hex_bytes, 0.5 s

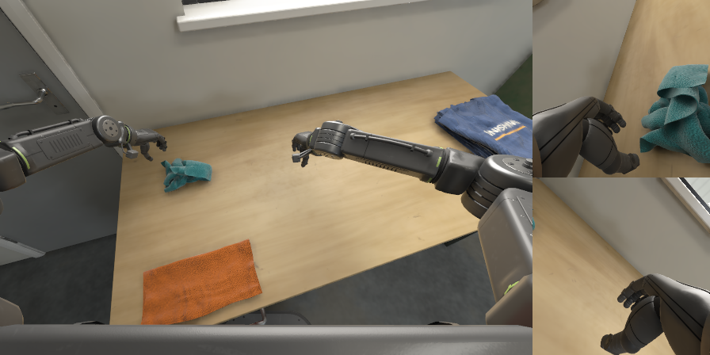R 103 521 451, -2 100 7, -28 -7 96, 50, tips 13 8 105, 18 71 105, 3 71 105, -10 71 102, -23 73 92. L -366 561 498, -8 100 4, -52 0 -86, 40, tips 12 -13 105, 18 -65 105, 3 -66 106, -11 -67 103, -23 -67 92. Base. Head 0 54. Camera 1448, 0 82 58, 100 0 0

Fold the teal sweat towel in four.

80080080080080080061F8008008008008008008008008008008008008008008007E97F08FD81785089F813800800800800800800800800800800800800800800800800800800800800
